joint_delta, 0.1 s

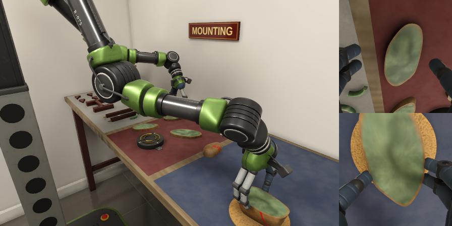R joints 67 17 71 -144 69 -70, 341 -685 60, -1 -4 -100, -100 9 0, 65, tips 0 -39 145, 12 43 147, -12 42 147. L joints -18 32 48 44 -77 93, 601 -37 70, -4 -4 -100, -12 -99 5, 92, tips 0 55 145, 12 -54 147, -12 -54 147. Torso joints 789. Base. Camera -94 -930 480, 53 76 -38, 81 -59 -4

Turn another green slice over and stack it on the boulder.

R500500498500500499502t500499500i500502500m500502500 L500500500500500500501t500500500i500500500m500499500 B500500500
